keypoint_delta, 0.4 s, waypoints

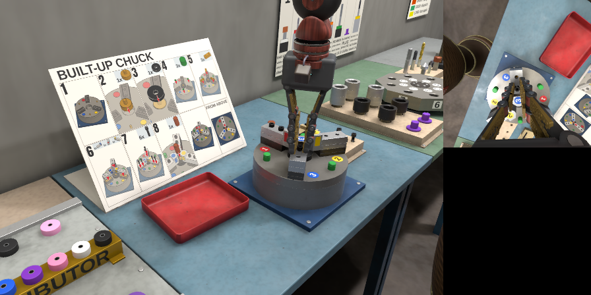R 163 355 693, 0 100 0, -95 0 30, 12. Camera 507, 0 47 88, 100 -1 0

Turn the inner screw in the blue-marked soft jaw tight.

R503499499515500516483499486
